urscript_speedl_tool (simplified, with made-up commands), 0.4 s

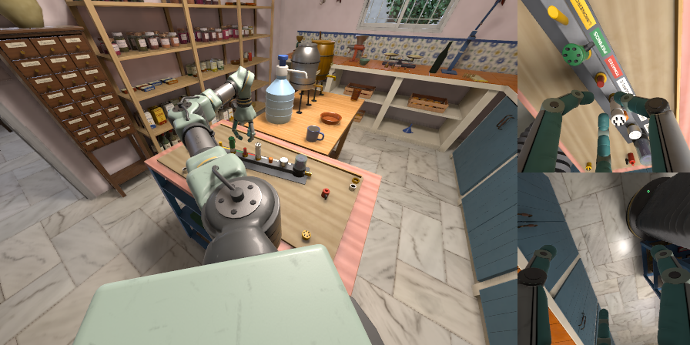R 436 310 -392, 0 100 0, -18 0 98, 142, tips 0 -82 147, 71 41 147, -71 41 147. L -58 423 696, 1 100 0, 39 0 92, 34, tips 0 26 146, 22 -12 146, -21 -12 146. Base. Head 80 43. Camera 578, 0 68 73, 100 0 0

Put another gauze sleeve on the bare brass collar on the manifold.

right: speedl(in_tool([-0.001, 0.000, 0.000, 0.00, 0.00, 0.00]), a=5)
right: rq_move(0)
right: set_thumb([0.000, 0.000, 0.000])
right: set_index([0.000, 0.000, 0.000])
right: set_middle([0.000, 0.000, 0.000])
left: speedl(in_tool([-0.218, 0.001, -0.022, 0.00, 0.02, -0.02]), a=5)
left: rq_move(208)
left: set_thumb([0.000, -0.007, -0.001])
left: set_index([-0.004, 0.002, 0.000])
left: set_middle([0.006, 0.004, 0.000])
set_base([0.000, 0.000, 0.000])
set_head([0.00, 0.00])
